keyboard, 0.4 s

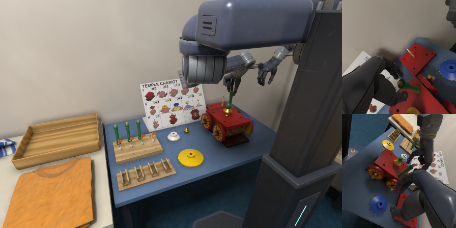R 550 383 1028, 0 100 0, -93 0 -35, 39, tips 15 20 124, 24 74 126, 7 73 125, -10 41 66, -22 39 59. L 350 422 997, -1 100 1, 11 1 -99, 36, tips 15 -21 125, 24 -72 126, 6 -72 125, -10 -40 63, -22 -40 58. Base. Camera 625, -1 49 87, 100 2 0

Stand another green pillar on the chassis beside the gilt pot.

L> a41 r30 s11 q1 ring 0 0 2 little 0 0 1
